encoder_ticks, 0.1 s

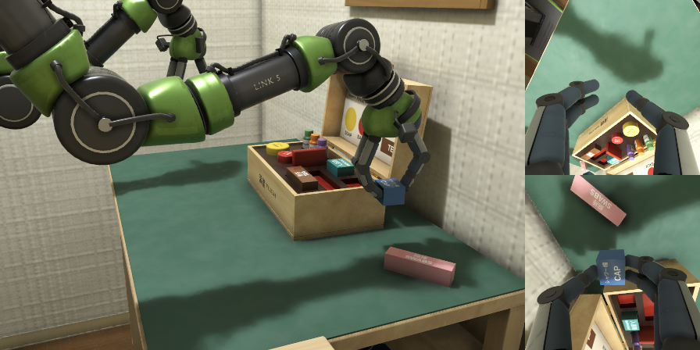R joints -5 25 82 -10 -62 -161, 704 -181 118, 10 5 -99, -98 20 -9, 31, tips 0 -26 145, 12 23 146, -12 22 147. L joints 0 2 128 -22 -96 -154, 476 260 191, 0 0 -100, 82 58 0, 36, tips 0 27 145, 12 -26 146, -12 -26 146. Torso joints 634. Base. Camera 268 -795 397, 32 89 -34, 94 -34 0
1995,2332,2980,1939,1339,211,31,0,-26,145,12,23,146,-12,22,147,2044,2071,3510,1796,961,300,36,0,27,145,12,-26,146,-12,-26,146,634,0,0,2048

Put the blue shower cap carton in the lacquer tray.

1978,2316,3033,1945,1302,199,17,0,-18,143,12,17,144,-12,15,145,2044,2070,3510,1796,961,300,37,0,28,145,12,-26,146,-12,-26,146,634,0,0,2048
